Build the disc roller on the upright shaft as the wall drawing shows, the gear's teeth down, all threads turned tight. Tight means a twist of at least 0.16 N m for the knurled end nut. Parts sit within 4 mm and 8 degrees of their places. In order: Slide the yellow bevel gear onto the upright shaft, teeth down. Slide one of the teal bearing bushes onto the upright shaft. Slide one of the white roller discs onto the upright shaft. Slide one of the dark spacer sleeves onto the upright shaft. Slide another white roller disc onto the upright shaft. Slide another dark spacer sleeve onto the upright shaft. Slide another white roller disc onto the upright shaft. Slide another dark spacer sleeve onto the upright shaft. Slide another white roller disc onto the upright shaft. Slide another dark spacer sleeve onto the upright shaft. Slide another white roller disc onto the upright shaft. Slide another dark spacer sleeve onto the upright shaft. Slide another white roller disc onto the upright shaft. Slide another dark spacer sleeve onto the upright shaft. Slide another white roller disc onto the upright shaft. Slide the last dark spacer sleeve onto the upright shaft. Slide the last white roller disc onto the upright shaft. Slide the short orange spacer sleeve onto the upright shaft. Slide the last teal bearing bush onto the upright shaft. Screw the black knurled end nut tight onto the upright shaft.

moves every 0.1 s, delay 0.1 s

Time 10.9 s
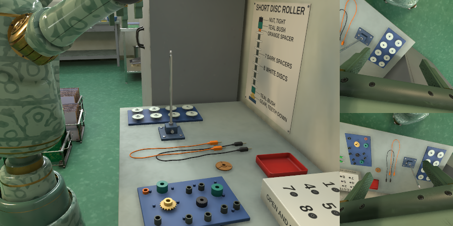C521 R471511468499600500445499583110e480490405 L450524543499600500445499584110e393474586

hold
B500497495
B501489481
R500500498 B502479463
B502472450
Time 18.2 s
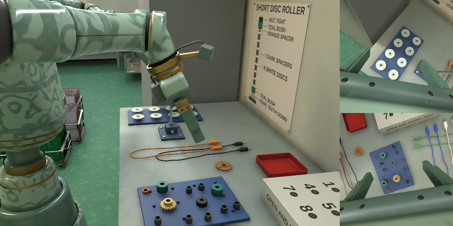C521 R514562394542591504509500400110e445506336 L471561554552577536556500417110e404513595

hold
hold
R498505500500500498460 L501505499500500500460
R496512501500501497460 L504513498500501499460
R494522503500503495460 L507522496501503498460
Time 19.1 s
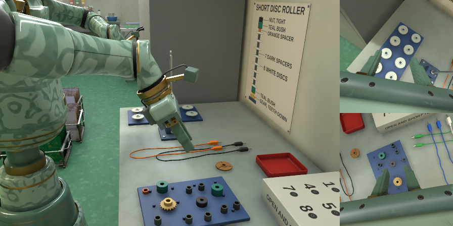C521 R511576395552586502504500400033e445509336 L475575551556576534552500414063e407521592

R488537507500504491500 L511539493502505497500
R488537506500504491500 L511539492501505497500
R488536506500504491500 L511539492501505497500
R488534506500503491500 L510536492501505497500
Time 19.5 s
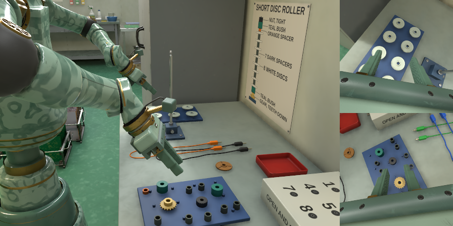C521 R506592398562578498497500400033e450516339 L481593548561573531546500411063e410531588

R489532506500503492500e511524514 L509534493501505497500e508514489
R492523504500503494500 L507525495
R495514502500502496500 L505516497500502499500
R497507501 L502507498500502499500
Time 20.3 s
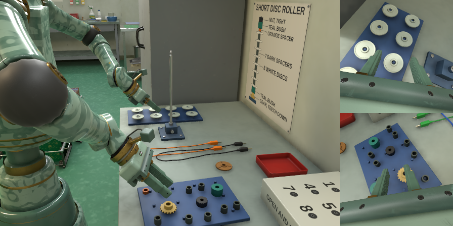C521 R501608400572569494491500400033e454528346 L486609545566569528539500408063e413538582

R500497500500500500540
R500494500500500500540
R500494500500500500540
R500495500500500500527
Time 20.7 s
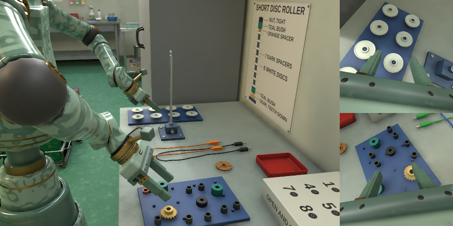C521 R501607401572569494492500400073e454528345 L486609545566569528539500408063e413538582

R500496500 L500500500
hold
hold
hold
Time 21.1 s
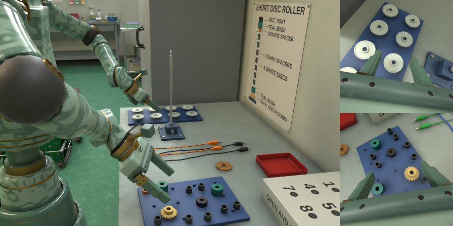C521 R501605401572569494492500400100e454527345 L486609545566569528539500408063e413538582

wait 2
R500501496500500500460
R500503491500500500460
R501504485500500500460
R502505481500500500469
R501505484
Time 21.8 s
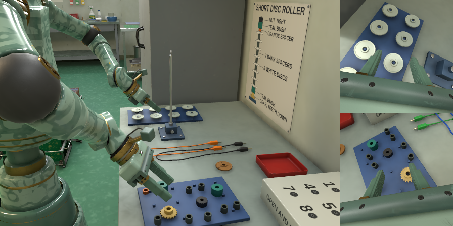C521 R502606397572569494492500400054e452526343 L486609545566569528539500408063e413538582

R500503489
R500501494
hold
hold
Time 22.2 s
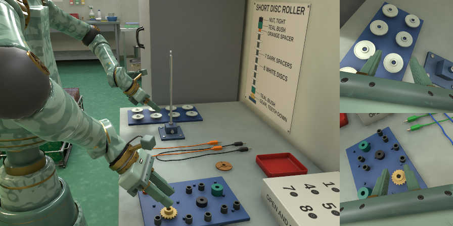C521 R502608392572569494492500400032e450524341 L486609545566569528539500408063e413538582

hold
R500503501
R500507501
R500511501
R500514500
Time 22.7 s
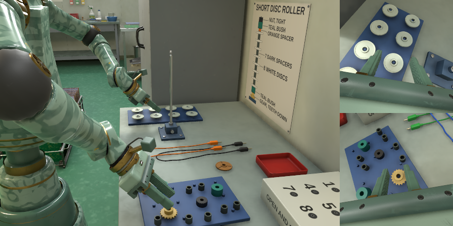C521 R502610392572569494491500400032e451525342 L486609545566569528539500408063e413538582

R500512500
R499507500
R499503500
hold
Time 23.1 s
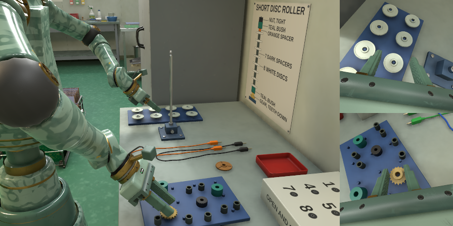C521 R502615392572569494491500400032e452528344 L486609545566569528539500408063e413538582

R500500500
R500500500500500500485
hold
hold
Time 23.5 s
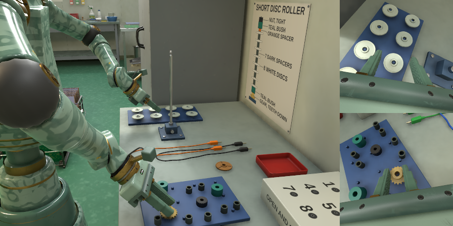C521 R502615392572569494491500400021e452528344 L486609545566569528539500408063e413538582

hold
R499500500500500500495
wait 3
R500499500
R500495500
R500489501
R500480506500498500500
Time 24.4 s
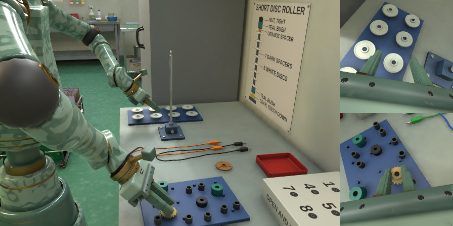C521 R502614392572570494491500400021e452527344 L486609545566569528539500408063e413538582

R500472513500496500500
R500468525500493500500
R500467535500490499500
R501467542500488499500
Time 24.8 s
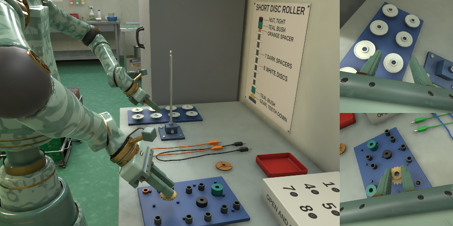C521 R502603398572570499498500400021e451523342 L486609545566569528539500408063e413538582

R501468544500487500500e514497509
R500468546500487500500
R500468545500487500500
R500468545500487500500
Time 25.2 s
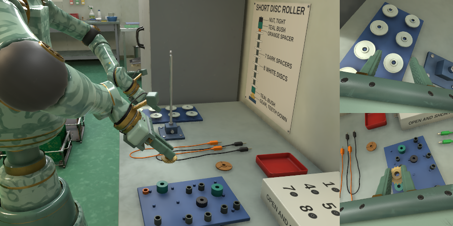C521 R502589417571569512517500401021e456522345 L486609545566569528539500408063e413538582

R500468545500487500500
R501468545500488500500
R501468545501488500500
R499468544501490500500e526492527
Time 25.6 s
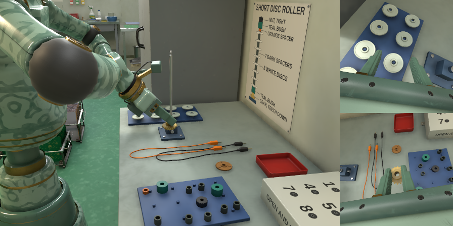C521 R502575437567570525536499407021e466522353 L486609545566569528539500408063e413538582

R497467543500493500500
R497467544500494500500
R498468543500495500500
R499467543501496500500
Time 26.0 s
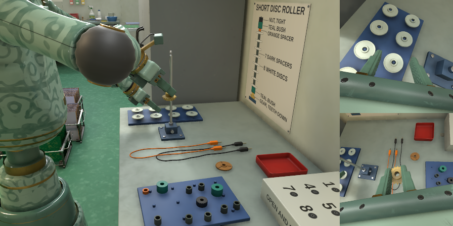C521 R502561457563570534548500412021e478519367 L486609545566569528539500408063e413538582

R499468542501497500500
R499467544500497500500
R499467544500496499500
R499467543500496499500
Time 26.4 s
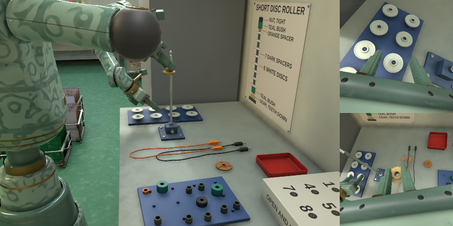C521 R502547476561570537552500415021e487512386 L486609545566569528539500408063e413538582

R498468542501496500500
R493473539501496500500
R487482535
R482492528500498500500
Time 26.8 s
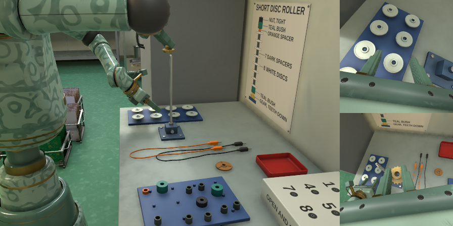C521 R500533494559570541557500418021e490503404 L486609545566569528539500408063e413538582

R478501521
R482505512501499499500
R489504506
R495502502
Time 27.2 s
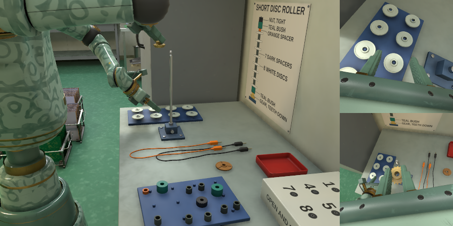C521 R492533504559569542559500419021e489500415 L486609545566569528539500408063e413538582

hold
hold
R502500501
R506500503
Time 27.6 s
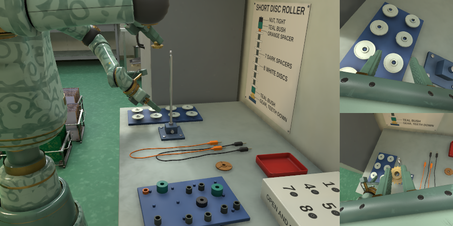C521 R491533505558569543559500419021e489501416 L486609545566569528539500408063e413538582

R512501506
R516501508500500501500
R518501508
R518501508
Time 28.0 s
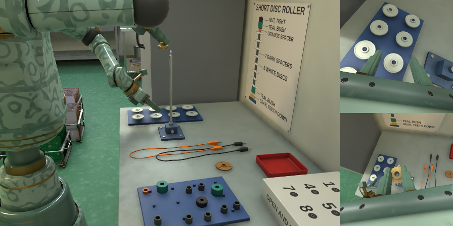C521 R497534508558570542559500419021e489502417 L486609545566569528539500408063e413538582

R513501506500500499500
R508500504
hold
hold
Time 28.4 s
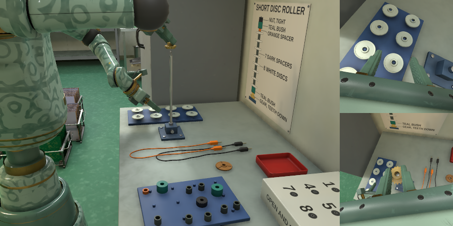C521 R503534510558569542559500419021e489504418 L486609545566569528539500408063e413538582

R499500500
hold
hold
R500501500
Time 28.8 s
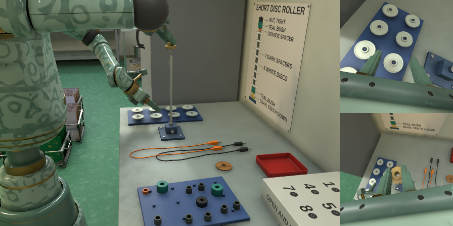C521 R503534510558569542559500419021e489504418 L486609545566569528539500408063e413538582

R500503500
R499505500
R499505500
R500505500
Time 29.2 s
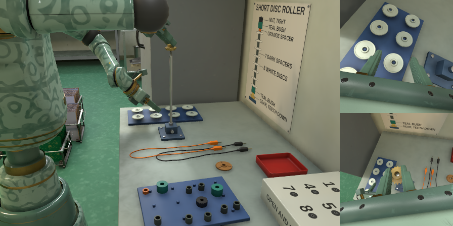C521 R503536510558569542559500419021e489505418 L486609545566569528539500408063e413538582

R500505500
R499505500
R499505499
R499504499
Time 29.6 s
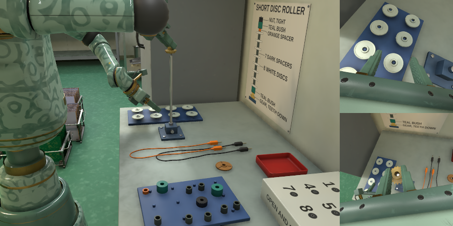C521 R503539511558569542559500419021e489506418 L486609545566569528539500408063e413538582

R500504500
R500504500
R499505500
R499505500
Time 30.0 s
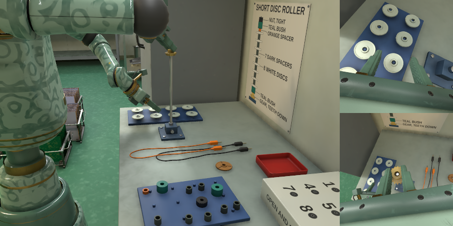C521 R503541511558569542559500419021e489508418 L486609545566569528539500408063e413538582

R499505500
R499503500
hold
R499500500
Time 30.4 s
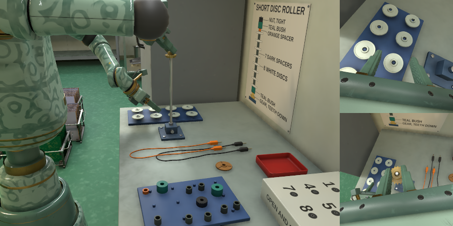C521 R503542510558569542559500419021e489509418 L486609545566569528539500408063e413538582

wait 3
R499499500
R498499500
hold
hold
R498508500
R498519500
R498531500
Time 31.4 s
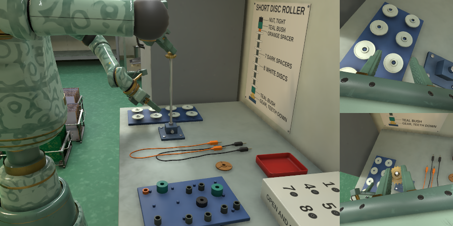C521 R503544510559569542559499419021e489510418 L486609545566569528539500408063e413538582

R498539500
R498544500
R498544500
R499544500
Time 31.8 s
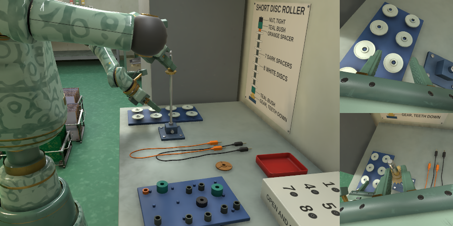C521 R503560510558570542559500419021e488519418 L486609545566569528539500408063e413538582

R499543501
R499543501
R499544500500499500500
R499544500
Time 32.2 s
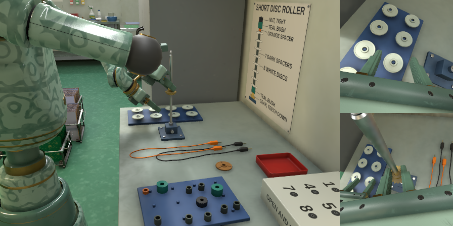C521 R503579510558570542559500419020e485530418 L486609545566569528539500408063e413538582

R499543500
R498538500
R498533500
R498523500
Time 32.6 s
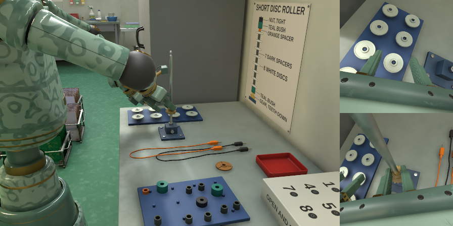C521 R503597510558569542559499419020e481539419 L486609545566569528539500408063e413538582

R498512501501500501513
R499504500500500500500
R499501500
hold
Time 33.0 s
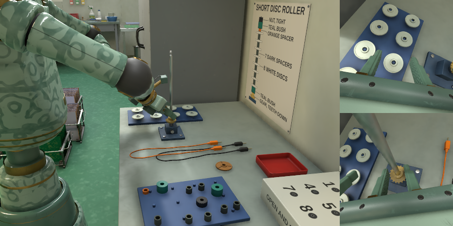C521 R503604510558570542559500419033e479542420 L486609545566569528539500408063e413538582

hold
hold
R499499500
R496496497
R492492493
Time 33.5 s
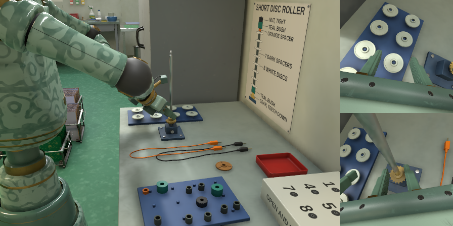C521 R503604510558570542559500419033e479542420 L486609545566569528539500408063e413538582

R489488486500501500500
R488487477500503500500
R496491466500505500500
R507495457500508500509
